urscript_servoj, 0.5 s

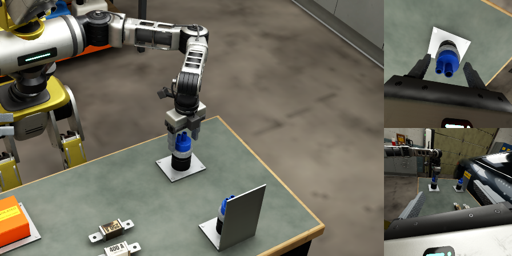R joints 31 40 13 118 -68 76 -50, 403 -189 304, 33 94 -7, 87 -27 42, 110. L joints 90 54 -80 94 -90 100 -133, 471 285 103, 0 0 -100, -12 99 0, 75. Torso joints 366. Base. Camera 1586 -510 1349, -61 45 -66, 53 84 8
servoj([0.5377, 0.7002, 0.2266, 2.0681, -1.1891, 1.3236, -0.8671]) # right
rq_move(0) # right
servoj([1.5678, 0.9453, -1.3968, 1.6476, -1.5647, 1.7407, -2.3153]) # left
rq_move(81) # left
set_torso([0.366])
set_base([0.000, 0.000, 0.0000])

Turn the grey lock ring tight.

servoj([0.5392, 0.7004, 0.2250, 2.0674, -1.1896, 1.3233, -0.8667]) # right
servoj([1.8484, 0.9766, -1.4684, 1.7189, -1.3649, 1.8725, -2.2371]) # left
rq_move(0) # left
